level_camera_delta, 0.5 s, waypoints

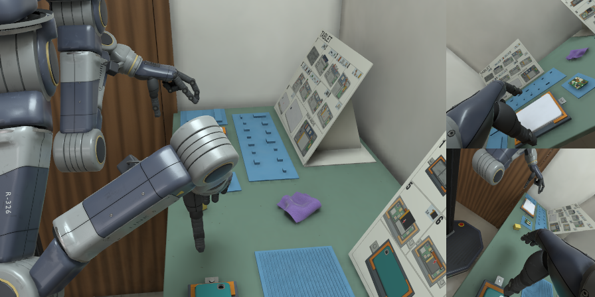R -52 444 628, -1 100 9, -5 -9 100, 96, tips 15 -12 123, 21 106 124, 4 106 125, -13 107 122, -28 104 102. L -135 414 1108, 34 94 3, -94 34 -8, 94, tips 15 9 124, 24 -98 127, 6 -102 125, -10 -40 66, -22 -39 60. Base. Camera 559, -1 44 90, 100 3 0

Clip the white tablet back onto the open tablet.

done
